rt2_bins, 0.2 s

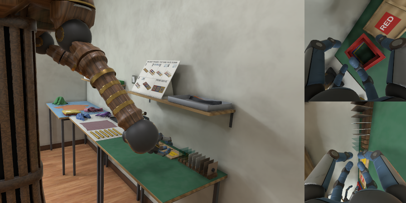R 645 -224 151, 92 -9 -37, -19 73 -65, 28, tips 0 -24 179, 24 0 179, 0 24 178, -24 0 179. L 859 291 73, 53 -14 -84, -26 -97 0, 123, tips 0 92 179, 70 0 179, 0 -50 179, 13 0 157. Base. Camera -209 -1042 627, 65 74 -17, 76 -65 5

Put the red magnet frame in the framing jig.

0 128 128 128 128 128 128 218 128 128 128 128 128 128 128 128 128 128 128 128 128 128 126 128 128 128 95 128 128 128 128 128 128 128 128 128 129 128 127 128 128 128
